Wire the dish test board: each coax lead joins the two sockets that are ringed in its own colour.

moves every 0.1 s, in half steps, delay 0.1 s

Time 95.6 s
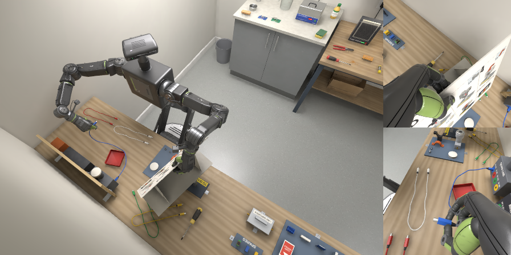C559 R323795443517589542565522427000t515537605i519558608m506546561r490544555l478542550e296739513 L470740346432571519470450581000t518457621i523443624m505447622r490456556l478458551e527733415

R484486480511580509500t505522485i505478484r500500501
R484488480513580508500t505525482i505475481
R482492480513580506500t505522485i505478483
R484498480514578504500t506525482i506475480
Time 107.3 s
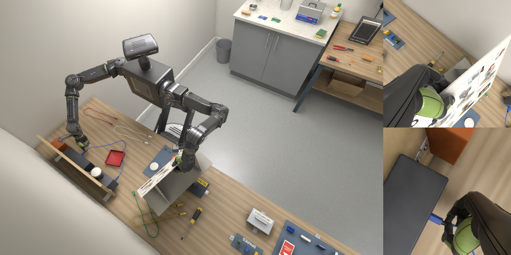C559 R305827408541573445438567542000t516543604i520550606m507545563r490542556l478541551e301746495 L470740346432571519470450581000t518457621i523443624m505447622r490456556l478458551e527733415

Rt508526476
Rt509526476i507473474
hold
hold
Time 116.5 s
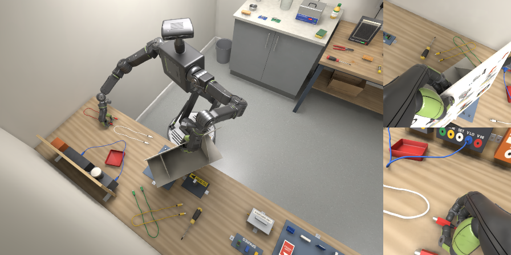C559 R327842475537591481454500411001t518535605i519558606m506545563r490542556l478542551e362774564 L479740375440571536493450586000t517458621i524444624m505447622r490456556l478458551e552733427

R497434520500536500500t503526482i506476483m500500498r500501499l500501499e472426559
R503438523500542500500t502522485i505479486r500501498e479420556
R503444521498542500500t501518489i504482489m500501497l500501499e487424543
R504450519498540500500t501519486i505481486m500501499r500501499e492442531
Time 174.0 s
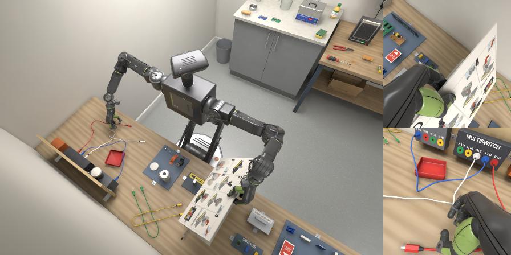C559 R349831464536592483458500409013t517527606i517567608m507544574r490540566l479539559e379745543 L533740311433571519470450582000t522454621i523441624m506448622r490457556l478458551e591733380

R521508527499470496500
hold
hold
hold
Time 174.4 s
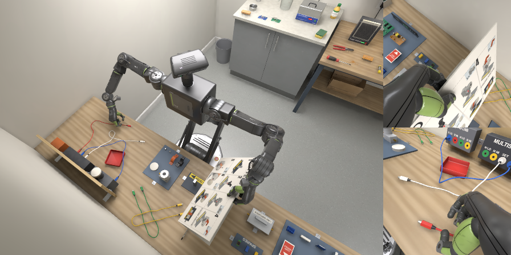C559 R354833471542591491480500402013t517527606i517567608m507544574r490540566l479539559e378745542 L533740311433571519470450582000t522454621i523441624m506448622r490457556l478458551e591733380

hold
hold
R500500498
hold
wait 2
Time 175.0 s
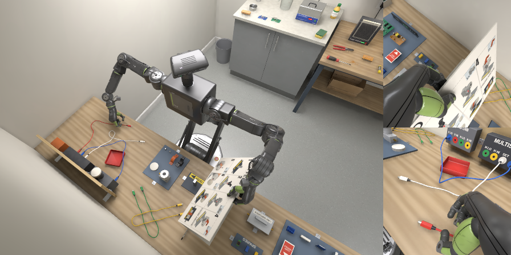C559 R354833470542591492480500402013t517527606i517567608m507544574r490540566l479539559e377745542 L533740311433571519470450582000t522454621i523441624m506448622r490457556l478458551e591733380

R518512498500502500500
R535528496500504500500
R537536497
R531538496500502500500
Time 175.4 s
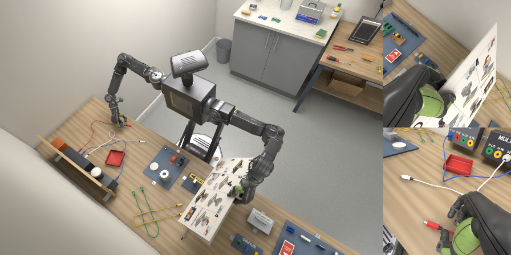C559 R359837470542591491479500402013t517527606i517567608m507544574r490540566l479539559e378745542 L533740311433571519470450582000t522454621i523441624m506448622r490457556l478458551e591733380

R521536497
R512530498
R506516499
hold
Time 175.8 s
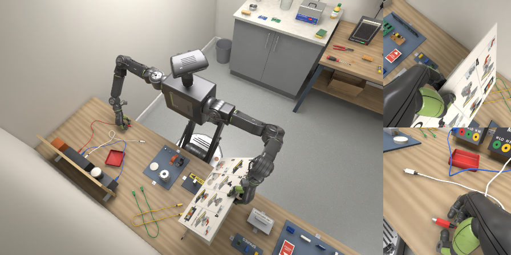C559 R362844469541591491478500402013t518527606i518566607m507544574r490540566l479539559e375746539 L533740311433571519470450582000t522454621i523441624m506448622r490457556l478458551e591733380

Rt499504501i500496501
Rt500504501
hold
Rt500503500i501496500
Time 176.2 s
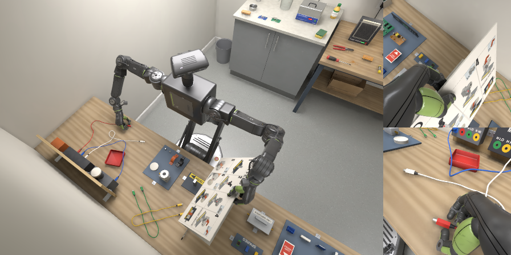C559 R363843469541591491478500402009t518529606i518563607m507544574r490540566l479539559e375746538 L533740311433571519470450582000t522454621i523441624m506448622r490457556l478458551e591733380

Ri500496501
Rt499499500i500496501
Rt499497501i500496501
Ri500496501
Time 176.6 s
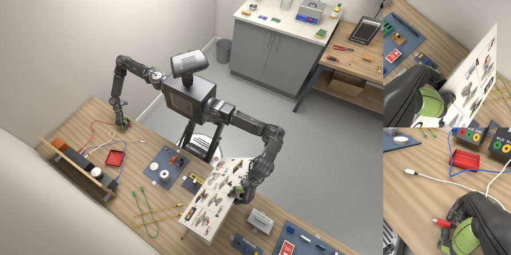C559 R363844468541591491478500402006t518530606i518559607m507544574r490540566l479539559e375746538 L533740311433571519470450582000t522454621i523441624m506448622r490457556l478458551e591733380

Ri500496501
Ri500496501
R501506506t499499500i500500501
Rt500506498i501496498m500500498r500500499l500500499
Rt501512496i502491495m500500497r500500497l501500498
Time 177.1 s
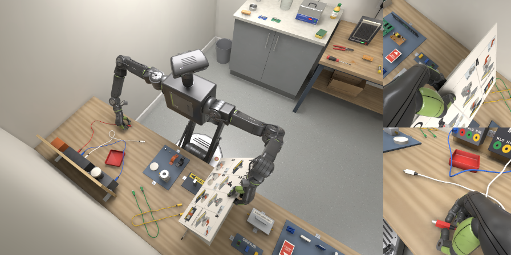C559 R363843468541591491478500402005t518529606i519555608m507544574r490540566l479539559e375746538 L533740311433571519470450581000t522454621i523441624m506448622r490457556l478458551e591733380

Rt501515494i503487492m500500497l501501497
Rm500500497r500500497
Rt501514493i503485492m500500497r500500497l501500497
Ri503486492m500500497l500500498
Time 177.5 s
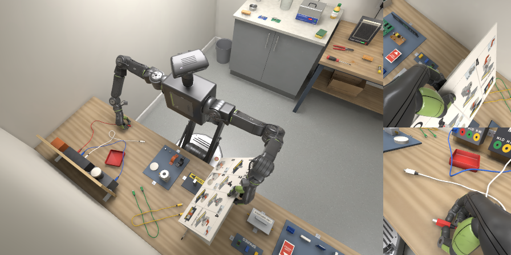C559 R363844469541591491478500402002t519533606i519555607m507544571r490540563l479540556e375746538 L533740311433571519470450582000t522454621i523441624m506448622r490457556l478458551e591733380

Rm500500497r500500497l500500498
Rm500500497l500500498
R496488501500502500500t502521487i505478485m500500497r500501498l500501498
R490458503500504500500t503529478i507472476m500500497r500501498
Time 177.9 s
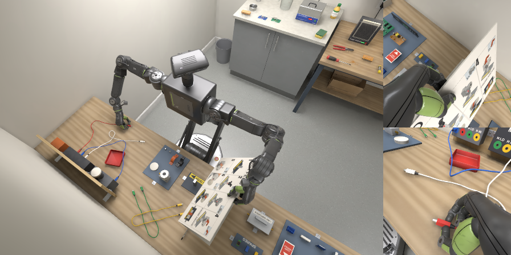C559 R363844469541591491478500402001t519533606i519556607m507544567r490540559l479540554e375746538 L533740311433571519470450582000t522454621i523441624m506448622r490457556l478458551e591733380

R484420496504512499500t503528479i507473476l500501499
R483388488508522497500t503527481i507474478m500500497r500501498l500501498
R484370482510532497500t502522485i506476482r500501497
R485366478513536496500t501519488i505478484m500501498l500501498e540468535
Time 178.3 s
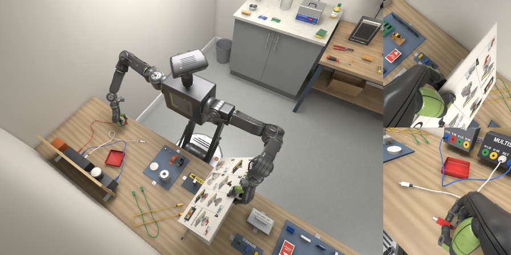C559 R360828467541591489469503405000t519535606i519556608m507544564r490541557l478541552e382742546 L533740311433571519470450582000t522454621i523441624m506448622r490457556l478458551e591733380

R485366472513540494500t502522484i506475480r499501499l500501499e529472524
R488370466513542494500t502525481i507473476r499502500e517474510
R493376457513546492500t503528478i508471473e504480502
R505390446513550490500t503530475i508470470m500500501l500500501
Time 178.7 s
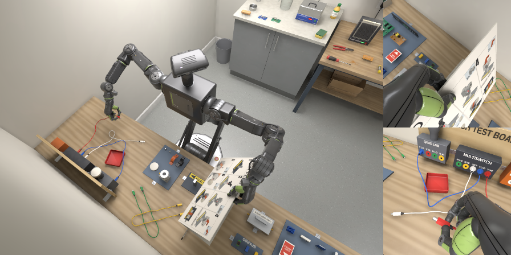C559 R357799461540590485444511418000t519535607i519555609m507545562r490543555l478542550e389735552 L533739311433571519470451582000t522454621i523441624m506448622r490457556l478458551e591733380

R511398431513556492500
R522424418513558490500
R530438407512562487500i509469469
R536456394510566487500
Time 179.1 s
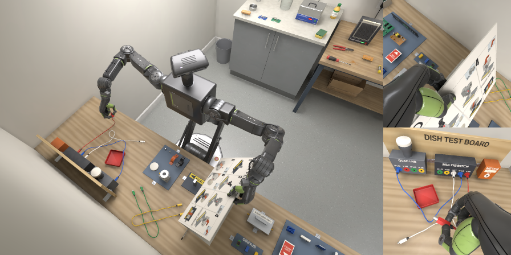C559 R361778447539589478418523447000t519536606i518556609m507545563r490544556l478542551e381736545 L533740311433571519470450582000t522454621i523441624m506448622r490457556l478458551e591733380

R539476384510572485500e402558330
R537508380510570483500t504528477e424546317
R531540383510566483500
R521572396508556485500
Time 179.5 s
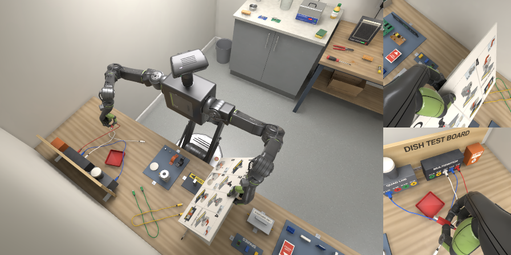C559 R369773422536586465407536494000t519536606i518557608m507545563r490544556l478542551e362747512 L533740311433572519470450582000t522454621i523441624m506448622r490457556l478458551e591733380

R513592413506548487500
R508608424504540486500
R503614430502536486500
R499612431502532486500
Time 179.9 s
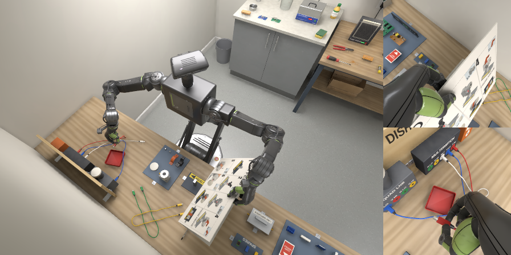C559 R372792400531585457416546529000t519536606i518557608m507545563r490544556l478542551e360756486 L533740311433571519470450581000t522454621i523441624m506448622r490457556l478458551e591733380

R494606433502528488500
R488598436499520492500
R483586441499512496500
R482570451
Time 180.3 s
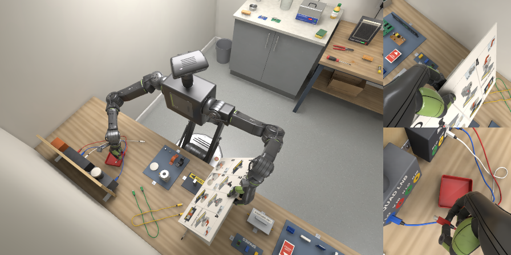C559 R371815384530583452428552546000t519536606i518557608m507545563r490544556l478542551e365768472 L533740311433571519470450581000t522454621i523441624m506448622r490457556l478458551e591733380

R481554461498502500500
R486532480
hold
Rt502527479i508469470
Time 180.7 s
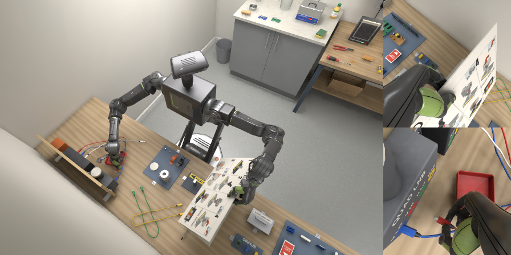C559 R368827375529582452430553548000t519536606i518557608m507545563r490544556l478542551e369772464 L533740311433571519470450581000t522454621i523441624m506448622r490457556l478458551e591733380

Rt502523483i508471474m500501499r500500499l500500499
Rt501519487i507473479m500501498r500501498l500501498
Rt500516490i505476483
Rt499512493i504480486l501500500
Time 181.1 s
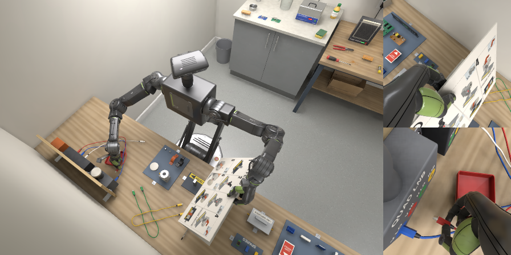C559 R367827376529582451430553548000t519536606i518557608m507546562r490544555l477543550e369773464 L533740311433571519470450582000t522454621i523441624m506448622r490457556l478458551e591733380

Rr500500501
Rt500514492i504481486m500500501l501499501
hold
hold
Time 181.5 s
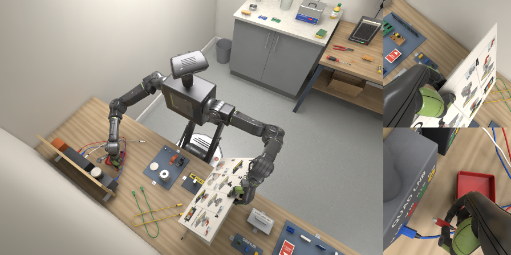C559 R367827376529582451430553548002t518534607i519555609m507546561r490544555l478542550e369773464 L533740311433571519470450581000t522454621i523441624m506448622r490457556l478458551e591733380

hold
R487494488
R477492473500502498500
R476492467
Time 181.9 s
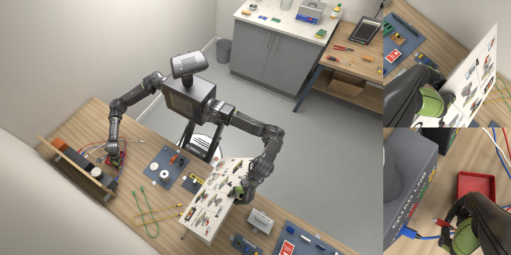C559 R366827375529582451430553548002t518534607i519555609m507546562r490544555l478542550e369772463 L533740311433571519470450582000t522454621i523441624m506448622r490457556l478458551e591733380

R480494469
R485496478
R489496489
R493498495
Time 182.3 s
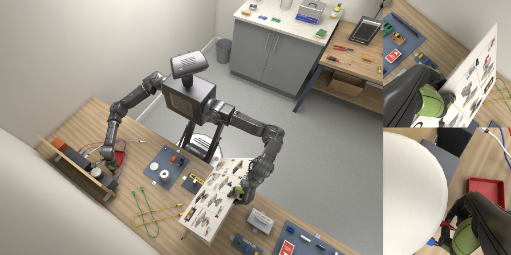C559 R362826368530582451431553548002t518534607i519554609m507546562r490544555l478542550e372771456 L533740311433571519470450581000t522454621i523441624m506448622r490457556l478458551e591733380

R495496495
R495496493t501519488i505479483m500499501r500499500l500500501
R495496493t502522486i506477480
R493496493t503525483i507475477
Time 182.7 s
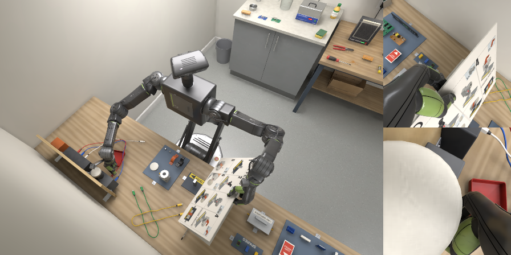C559 R361826367530582452431553548002t518534607i519555609m507546562r490544555l478542550e373771454 L533740311433571519470450582000t522454621i523441624m506448622r490457556l478458551e591733380

R493496493t503528480i507473473
R493494493t504530477i508471470
Rt505531475i508470468
Rt506530476i509469468
